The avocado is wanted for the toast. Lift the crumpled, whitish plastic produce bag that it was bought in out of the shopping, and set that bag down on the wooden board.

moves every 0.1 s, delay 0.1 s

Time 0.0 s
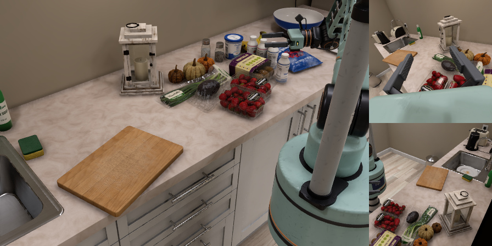C535 R573639585400507506506501600080e627561522

hold
R493502499498504499500
R482507498495509497500
R472511497491514495500
R468513497489517493500
R469514497488519493500
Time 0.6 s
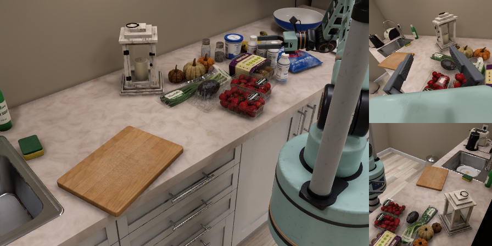C535 R565642584403513519520509598080e623557519

R470514496489519492500
R470513496489519493500
R471513496489519493500
R473513497488520493500
R474513496488520492500
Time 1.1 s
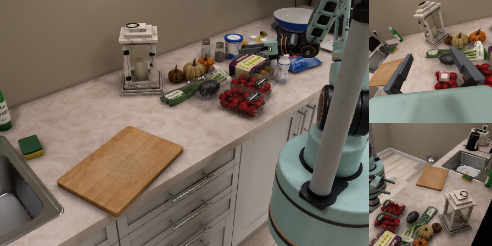C535 R552648583414528543549522584080e612549511

R475513496488519492500
R475513495488519493500
R476513496489519493500
R476513495489519493500
R477513495489519492500
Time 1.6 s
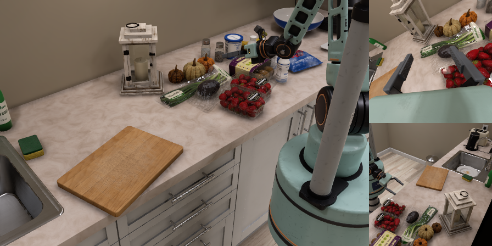C535 R540654581434546559574528561080e600544504

R478513494488519493500
R481512495489517494500e466496484
R485508495492512496500e463497483
R490506497495509497500e461499481
R493504498496507497500e461500480
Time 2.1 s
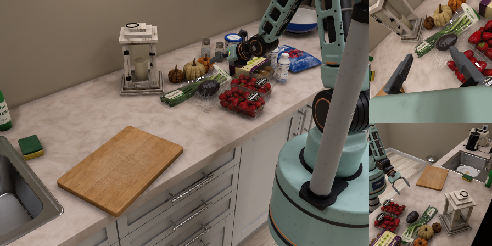C535 R532660579452560564588529539080e585543497

R493503498497506497500e462501480
R493503498497506497500e464502480
R492504497496507498500e464504480
R491506497495509497500e461507478
R488506497494510497500e460508476
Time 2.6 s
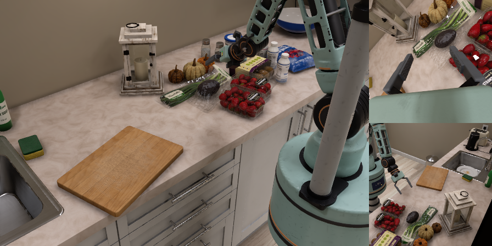C535 R529662578461566565592528527080e568544488

R487507496494510496500e462510477
R485510495493512495500e461513477
R482513494491515494500e460516478
R478516493490518493500
R477518493489519493500
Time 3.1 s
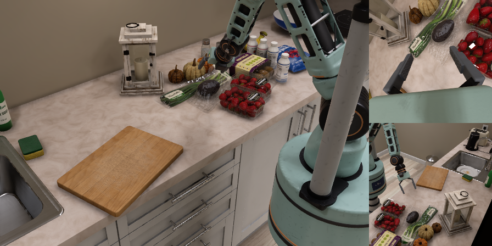C535 R522667576480576562597522505080e551550479

R479520493489519493500
R480523494488519493500e479518513
R481527495488519493500e483520523
R484530497488519493500e486522532
R490532499489519493500e487524536
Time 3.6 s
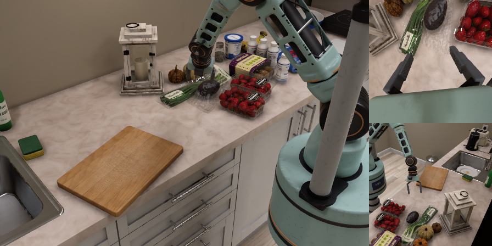C535 R513678574505587549596510472080e541559484

R495532501490517493500e489525538
R499525502492513495500
R501514502
R501504500
hold
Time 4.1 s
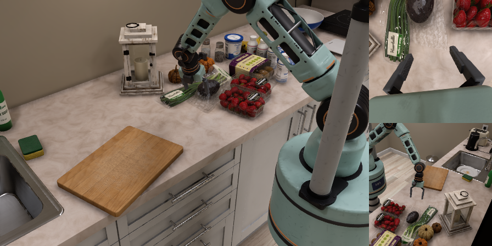C535 R511687574519591538590500456080e538566495

hold
R502507505e501504508
R504515511e502509517
R507525517e503515527
R508530520e504518531
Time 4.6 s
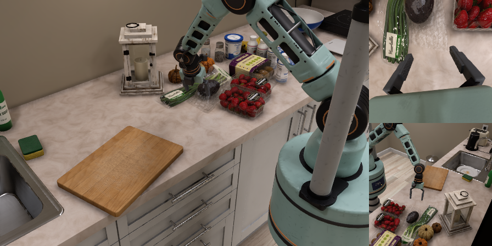C535 R513692577519591538590500456080e538569500

R508533520e504521534
R508534519500499500500e505522534
R507533518e504522530
R507530514e503521525
R505523510e501517517
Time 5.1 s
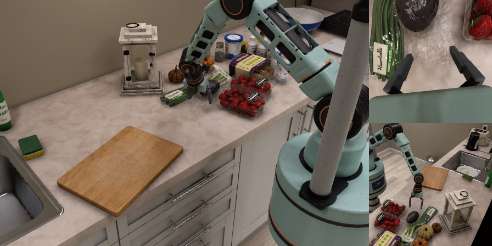C535 R516706586519591538590499456080e540579514

R503517507e500512511
R502509504
hold
hold
hold
R501506500500500500490
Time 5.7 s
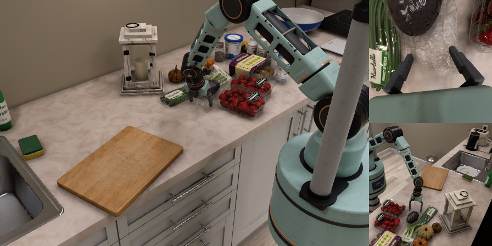C535 R517710587518591538590500457078e540581517

R501506500500500500490
R501506500500500500490
hold
hold
R501503500499500500490
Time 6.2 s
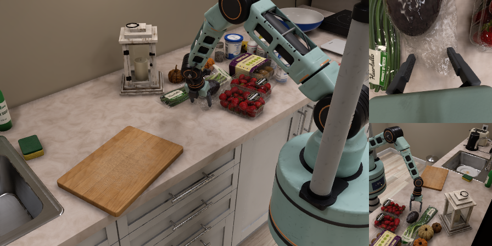C535 R517710588518590539590500457067e540582517

R501503499499500500490
R501500500500500500490
R501500499500500500490
R500499500500500500490
R500499500500500500490
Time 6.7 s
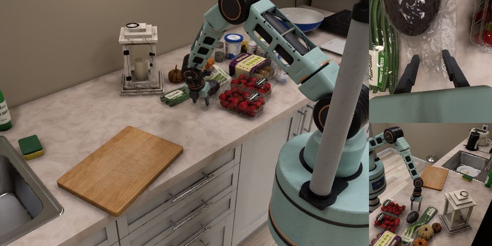C535 R517711587519591538590500457039e540582517

R500499500500500500490
R500499500500500500490
R500499500500500500490
R501499500500500500490
R500500499500500500491
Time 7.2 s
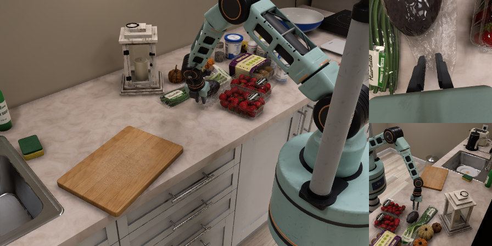C535 R517711588519591538590500457017e540582517

R500500499500500500492
R500500500500500500495
hold
hold
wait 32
R502489503
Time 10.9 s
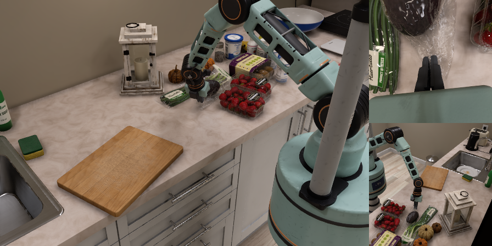C535 R517711588519591538590500457002e540582517

R505478506
R508467510
R509464511
R511462514
R511462516
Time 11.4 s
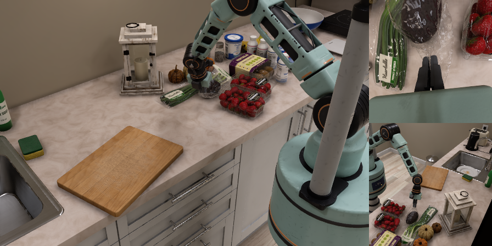C535 R520699592518591538590500457002e547575517

R513463518
R514465518
R514466519
R515466519
R513464518
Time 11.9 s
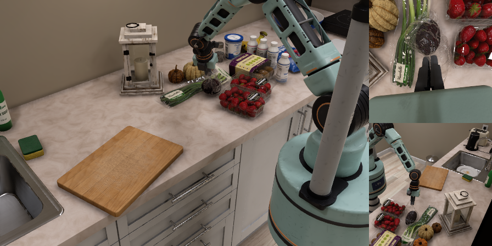C535 R526683600519591538590500457002e557568518

R511462516
R510460512
R507459509
R503458504
R501457501e517486493
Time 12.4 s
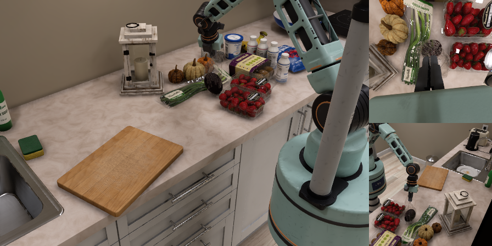C535 R530666605519591538590500457002e565561516

R499457498
R499459498
R499464497
R498471497
R500482498
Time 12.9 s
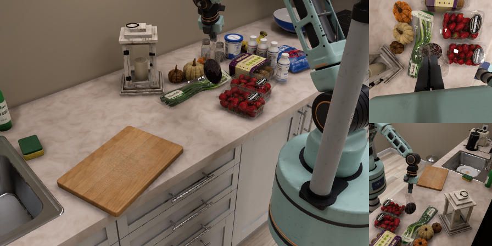C535 R529649604518591538590500457002e570556512

hold
hold
hold
hold
hold
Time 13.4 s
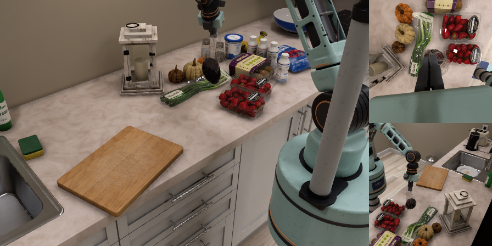C535 R529647604519591538590500457002e570556512

hold
hold
hold
hold
hold
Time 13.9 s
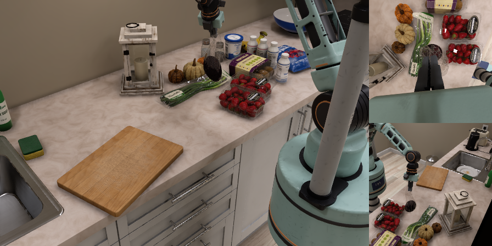C535 R529647604519591538590500457002e570556512

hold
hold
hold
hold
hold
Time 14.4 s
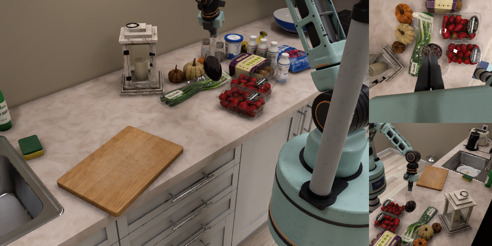C535 R529647604519591538590500457002e570556512

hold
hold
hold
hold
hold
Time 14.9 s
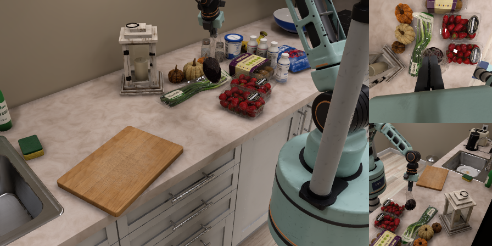C535 R529647604519591538590500457002e570556512

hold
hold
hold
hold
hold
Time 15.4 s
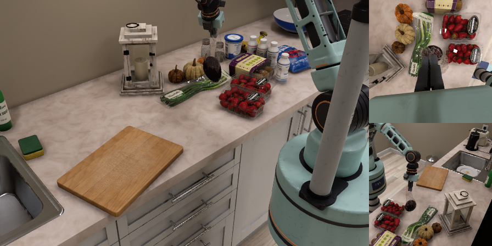C535 R529647604519591538590500457002e570556512

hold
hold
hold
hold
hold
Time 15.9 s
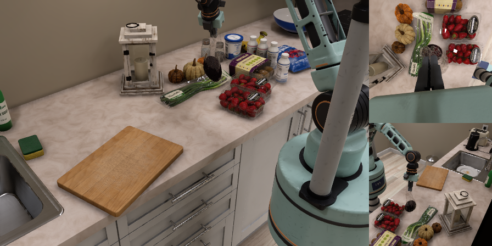C535 R529647604519591538590500457002e570556512

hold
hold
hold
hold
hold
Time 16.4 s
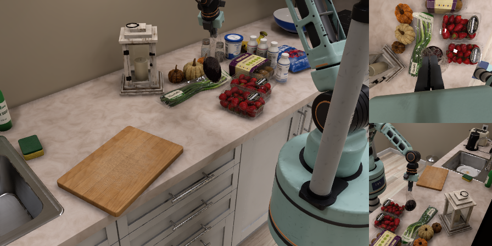C535 R529647604519591538590500457002e570556512

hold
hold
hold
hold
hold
